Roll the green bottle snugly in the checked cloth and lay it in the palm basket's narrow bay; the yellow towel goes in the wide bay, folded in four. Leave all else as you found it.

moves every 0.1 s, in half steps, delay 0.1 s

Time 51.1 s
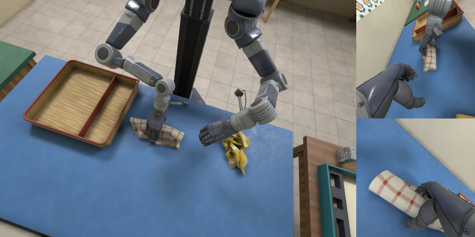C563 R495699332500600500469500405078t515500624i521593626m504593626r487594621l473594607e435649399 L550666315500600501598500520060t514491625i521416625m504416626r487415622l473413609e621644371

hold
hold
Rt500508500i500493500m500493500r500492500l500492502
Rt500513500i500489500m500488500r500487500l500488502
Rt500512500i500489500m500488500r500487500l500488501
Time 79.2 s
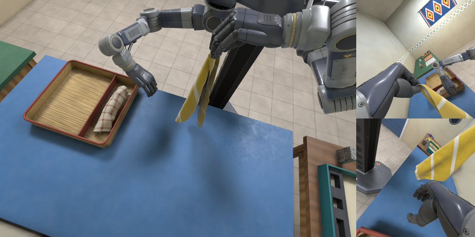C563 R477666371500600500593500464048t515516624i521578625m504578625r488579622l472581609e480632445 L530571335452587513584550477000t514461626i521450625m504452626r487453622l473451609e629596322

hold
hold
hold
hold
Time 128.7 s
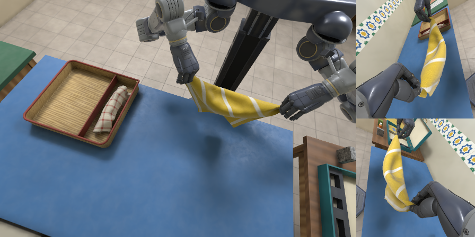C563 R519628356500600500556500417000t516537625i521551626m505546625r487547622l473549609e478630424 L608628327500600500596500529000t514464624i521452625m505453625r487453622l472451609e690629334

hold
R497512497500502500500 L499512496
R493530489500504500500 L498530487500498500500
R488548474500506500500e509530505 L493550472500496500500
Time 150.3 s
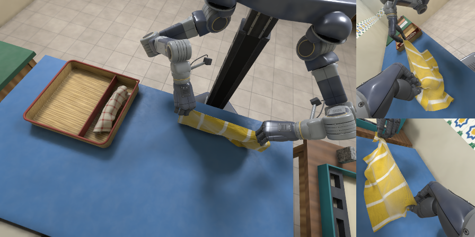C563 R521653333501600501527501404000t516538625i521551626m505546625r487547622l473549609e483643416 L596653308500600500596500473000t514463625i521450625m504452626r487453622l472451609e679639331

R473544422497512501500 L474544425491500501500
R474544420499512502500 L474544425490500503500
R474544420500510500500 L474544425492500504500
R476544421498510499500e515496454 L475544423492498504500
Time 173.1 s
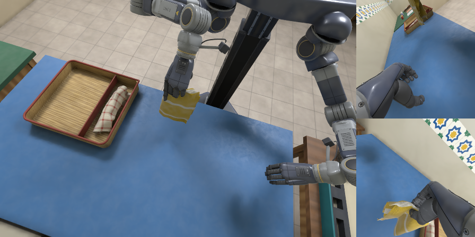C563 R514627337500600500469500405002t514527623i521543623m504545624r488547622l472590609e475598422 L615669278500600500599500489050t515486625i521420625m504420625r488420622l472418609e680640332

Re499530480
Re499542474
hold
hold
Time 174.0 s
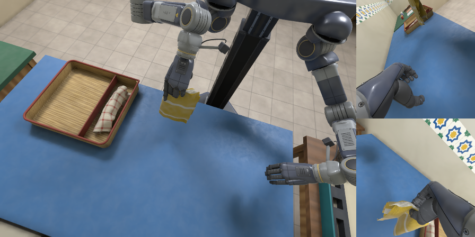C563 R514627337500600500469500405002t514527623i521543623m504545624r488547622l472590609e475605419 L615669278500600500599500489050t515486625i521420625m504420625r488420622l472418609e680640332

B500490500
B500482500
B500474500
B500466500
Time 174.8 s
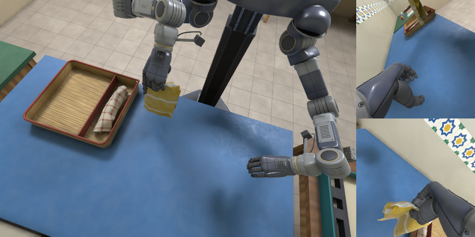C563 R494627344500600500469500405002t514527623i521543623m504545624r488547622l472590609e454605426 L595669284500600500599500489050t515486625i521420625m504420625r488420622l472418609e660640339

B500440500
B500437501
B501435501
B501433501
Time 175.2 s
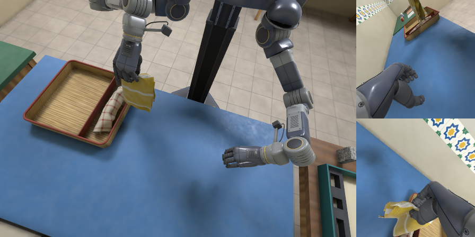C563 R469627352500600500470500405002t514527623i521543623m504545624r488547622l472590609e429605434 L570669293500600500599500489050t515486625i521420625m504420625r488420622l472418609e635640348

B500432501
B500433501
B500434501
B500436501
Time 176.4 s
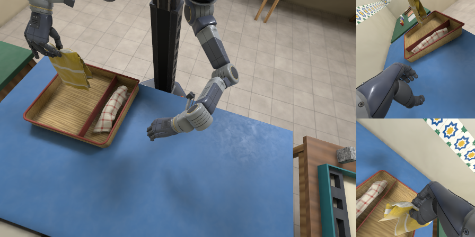C563 R396627376500600500470500405002t514527623i521543623m504545624r488547622l472590609e356605457 L497669317500600500599500490050t515486625i521420625m504420625r488420622l472418609e563640373

B500487500
hold
hold
hold
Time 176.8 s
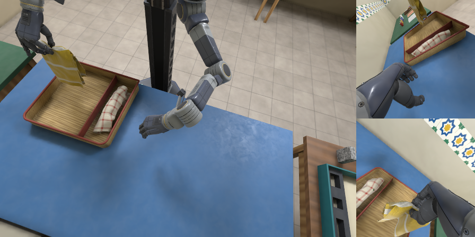C563 R389627378500600500470500405002t514527623i521543623m504545624r488547622l472590609e350604459 L491669319501600500599499490050t515486625i521420625m504420625r488420622l472418609e556640374

hold
R497498503500502500500
hold
hold
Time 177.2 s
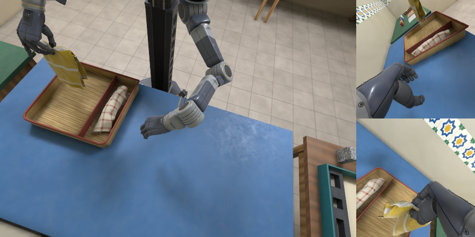C563 R390627377500600500470500405002t514527623i521543623m504545624r488547622l472590609e351604459 L492669319500600500599500490050t515486625i521420625m504420625r488420622l472418609e557640374

hold
hold
hold
hold
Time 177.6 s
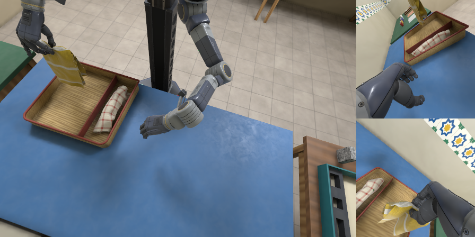C563 R390627377500600500469500405002t514527623i521543623m504545624r488547622l472590609e350604459 L492669319500600500599500490050t515486625i521420625m504420625r488420622l472418609e557640374

hold
hold
hold
hold
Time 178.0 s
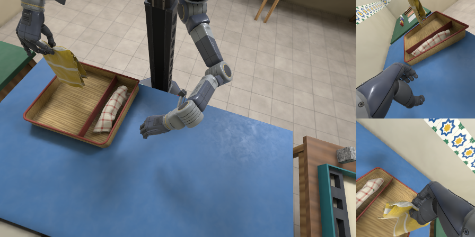C563 R390627377500600500469500405002t514527623i521543623m504545624r488547622l472590609e350604459 L492669319500600500599500490050t515486625i521420625m504420625r488420622l472418609e557640374

hold
hold
hold
hold
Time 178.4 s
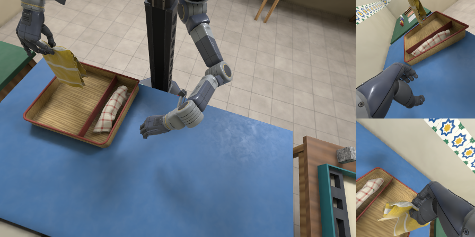C563 R390627377500600500469500405002t514527623i521543623m504545624r488547622l472590609e350604459 L492669319500600500599500490050t515486625i521420625m504420625r488420622l472418609e557640374

hold
hold
hold
hold
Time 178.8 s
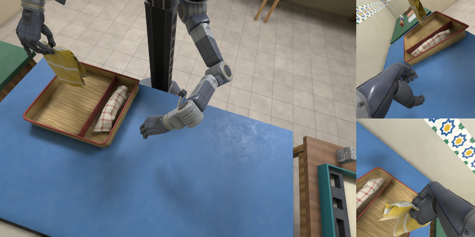C563 R390627377500600500469500405002t514527623i521543623m504545624r488547622l472590609e350604459 L492669319500600500599500490050t515486625i521420625m504420625r488420622l472418609e557640374

hold
hold
hold
hold
R505504517
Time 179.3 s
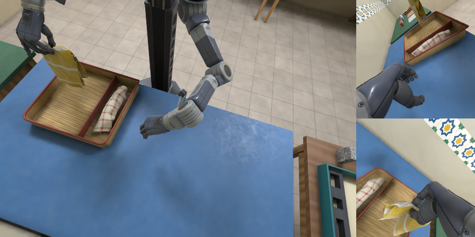C563 R390627377500600500469500405002t514527623i521543623m504545624r488547622l472590609e350604459 L492669319500600500599500490050t515486625i521420625m504420625r488420622l472418609e557640374

R509508535
R512516560
R517524576
R517538576e501532562 Le498500499
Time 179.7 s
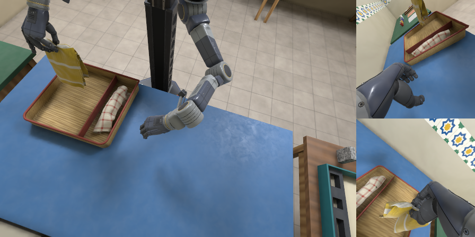C563 R392629384500600500469500405002t514527623i521543623m504545624r488547622l472590609e350607464 L492669319500600500599500490050t515486625i521420625m504420625r488420622l472418609e557640374

R513552562500498500500e503540561
R505566532e506550543
R499576502e508548520
R491570471
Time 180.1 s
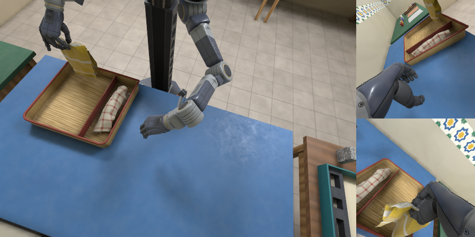C563 R394641397500600499470499405001t514527623i521543623m504545624r488547622l472590609e351616476 L492669319500600500599500490050t515486625i521420625m504420625r488420622l472418609e557640374

R483556447
R477548428
R476546421e500516449
R476550421
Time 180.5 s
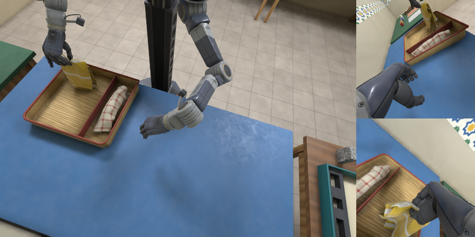C563 R391655386500600500470500404001t514527623i521543623m504545624r488547622l472590609e351624472 L492669319500600500599500490050t515486625i521420625m504420625r488420622l472418609e557640374

R475554423
R476558425
R477560430e510522455
R479560435
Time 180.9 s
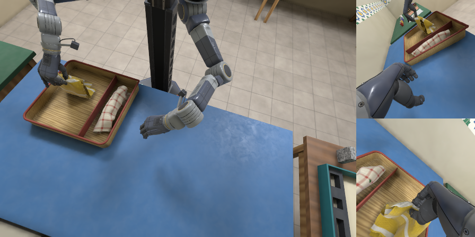C563 R385667369500600501470501404001t514527623i521543623m504545624r488547622l472590609e353629461 L492669319500600500599500490050t515486625i521420625m504420625r488420622l472418609e557640374

R480558439
R483556447
R485556454
R487554459e515518469
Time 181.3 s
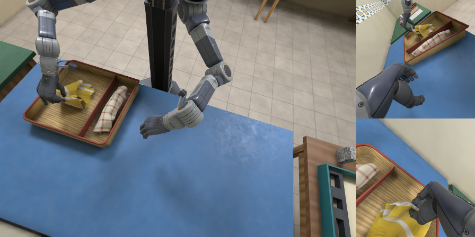C563 R381681355500600501471501404001t514527623i521543623m504545624r488547622l472590609e356634452 L492669319500600500599500490050t515486625i521420625m504420625r488420622l472418609e557640374

R488550464e515514471
R491546473e513514477
R494540483
R497526490
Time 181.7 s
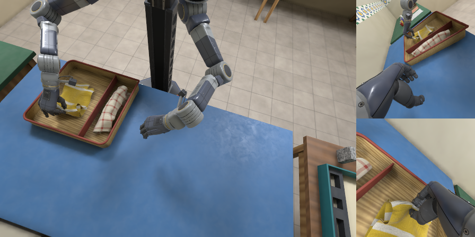C563 R378693347500600500470500404002t514527623i521543623m504545624r488547622l472590609e359638446 L492669319500600500599500490050t515486625i521420625m504420625r488420622l472418609e557640375

R499514497
hold
R501500503
hold
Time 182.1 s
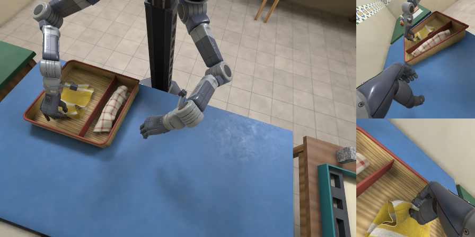C563 R378697345500600500470500405002t514527623i521543623m504545624r488547622l472590609e360640445 L492669319500600500599500490050t515486625i521420625m504420625r488420622l472418609e557640374

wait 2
Rr500501500
Rt502507499i500504501m500505501r499507501l500497501
Rt501500500i501518503m500515501r499515501l500491501
Rt501494501i501527502m500524501r499521501l502485500
Rt500491502i500523501r500517499l501489499
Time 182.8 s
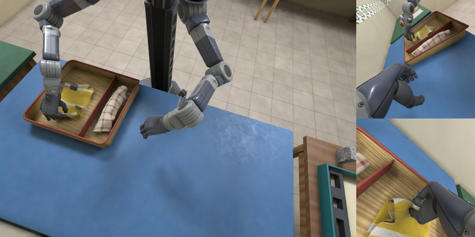C563 R378698345500600500470500405005t515530623i521548625m504551625r487554622l472586610e360640445 L492669319500600500599500490050t515486625i521420625m504420625r488420622l472418609e557640374

Rt500494501i499514500m500513500r500510499l500496499
Rr501505499l499499500
Rr500503500
Rr500502500
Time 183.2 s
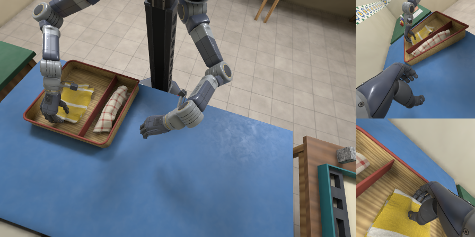C563 R378698345500600500470500405035t515522625i521572626m504571625r487571622l473575609e360640445 L492669319500600500599500490050t515486625i521420625m504420625r488420622l472418609e557640374

Rr500501500
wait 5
R500498500
R499496497
R498494493
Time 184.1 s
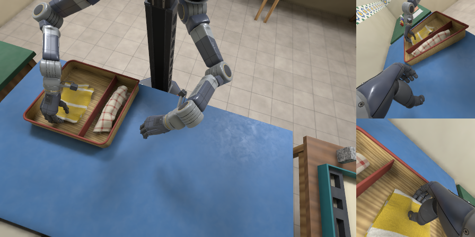C563 R378697345500600500470500405036t515521624i521572626m504572625r487573622l472575609e360640445 L492669319500600500599500490050t515486625i521420625m504420625r488420622l472418609e557640374

R496490488
R494484487
R495474490500502500500
R498460495
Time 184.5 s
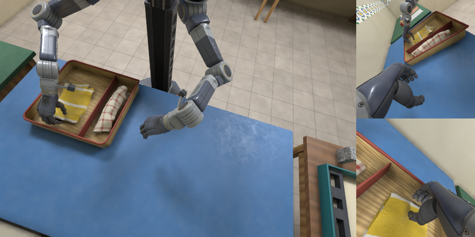C563 R377695342500600500470500405036t515521624i521572626m504572625r487573622l472575609e360639443 L492669319500600500599500490050t515486625i521420625m504420625r488420622l472418609e557640374

R500446500
R504438512e487468502
R509434529e483466513
R515430546e482472525
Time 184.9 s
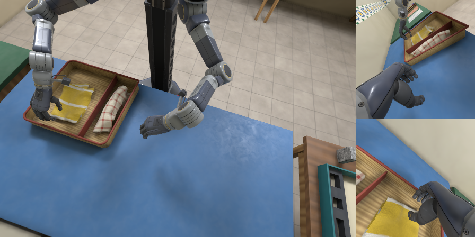C563 R377683343500600500470500405036t515521624i521572626m504572625r487573622l472575609e358634443 L492669319500600500599500490050t515486625i521420625m504420625r488420622l472418609e557640374

R519428558e481474534
R520428563e483472534
R520428563e483468536
R520430561
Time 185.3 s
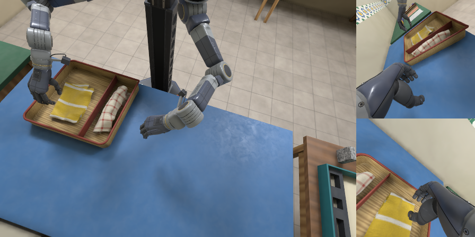C563 R381667355500600500469499405036t515521624i521572626m504572625r487573622l472575609e354627450 L492669319500600500599500490050t515486625i521420625m504420625r488420622l472418609e557640374

R520438556
R514452543
R509468529
R505484515
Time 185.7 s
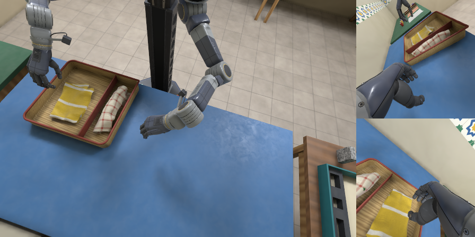C563 R384655366500600500469499405036t515521624i521572626m504572625r487573622l472575609e352622457 L492669319500600500599500490050t515486625i521420625m504420625r488420622l472418609e557640374

hold
hold
hold
hold
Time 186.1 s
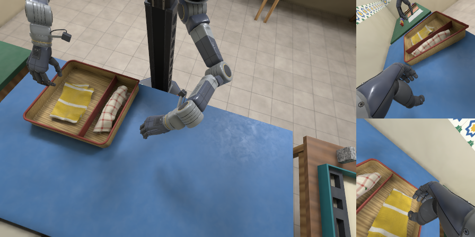C563 R385654367500600500469500405036t515521624i521572626m504572625r487573622l472575609e351621458 L492669319500600500599500490050t515486625i521420625m504420625r488420622l472418609e557640374

hold
hold
hold
hold
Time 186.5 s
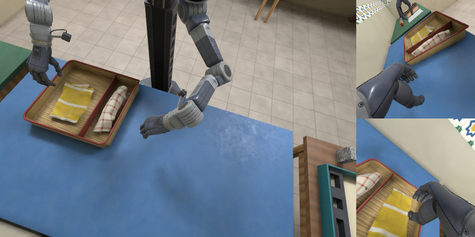C563 R385654367500600500469500405036t515521624i521572626m504572625r487573622l472575609e351621458 L492669319500600500599500490050t515486625i521420625m504420625r488420622l472418609e557640374

hold
hold
hold
hold
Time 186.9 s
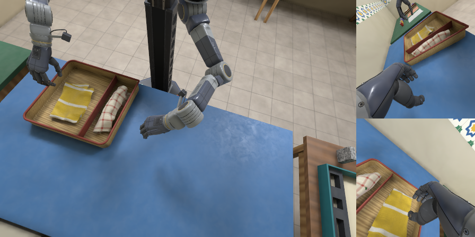C563 R385654367500600500469500405036t515521624i521572626m504572625r487573622l472575609e351621458 L492669319500600500599500490050t515486625i521420625m504420625r488420622l472418609e557640374

done
